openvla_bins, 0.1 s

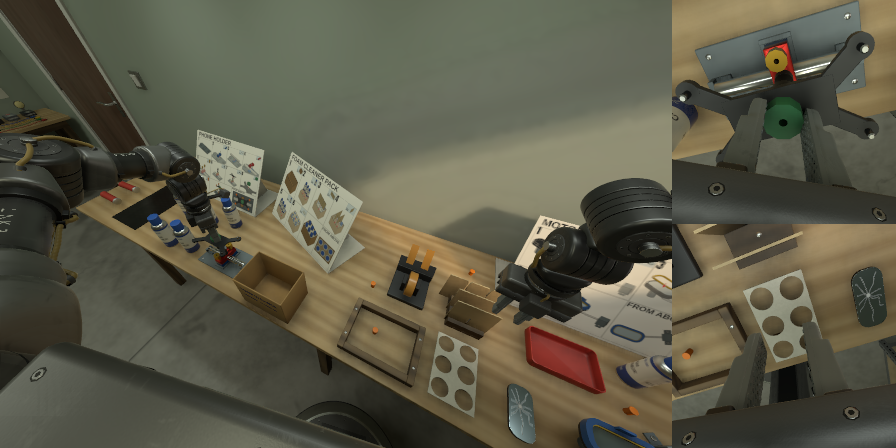R 372 192 490, 0 70 71, 83 40 -39, 31. L -413 39 775, -1 70 72, 56 59 -57, 29. Base. Camera 726, 0 -70 -71

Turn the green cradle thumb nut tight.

128 128 128 128 128 128 71 129 127 127 128 160 160 1 128 128 128
